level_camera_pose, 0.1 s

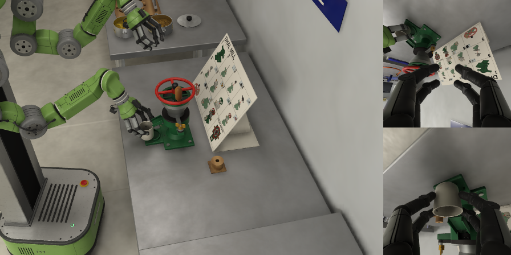R -168 1228 1210, 53 83 -17, 29 1 96, 42, tips 19 -28 146, 18 29 146, -18 30 147, -18 -28 146. L -133 990 1453, 60 70 -38, 54 0 84, 29, tips 18 22 146, 18 -23 146, -18 -23 146, -18 22 147. Base. Camera 1290, 1 71 70, 100 -1 0
R458807552553583483529501596042t500500500i500500500m500500500r500500500 L467748613560570462554500584029t500500500i500500500m500500500r500500500 B500500500

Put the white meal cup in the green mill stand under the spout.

R458806552553583483530500595027t500506499i500492498m500492498r500507498 L467748613560570462554499584029
